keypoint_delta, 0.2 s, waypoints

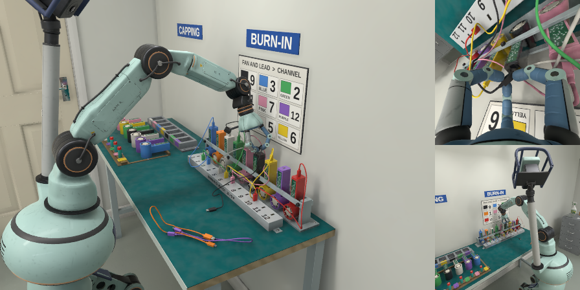R 156 506 1223, 33 91 -26, 55 4 83, 15, tips 0 -15 132, 16 9 131, -12 6 132. Base. Camera 683, 0 37 93, 100 1 0

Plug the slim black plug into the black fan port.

R506505500509501512492499487t500503498i498497498m502497498 B500500500
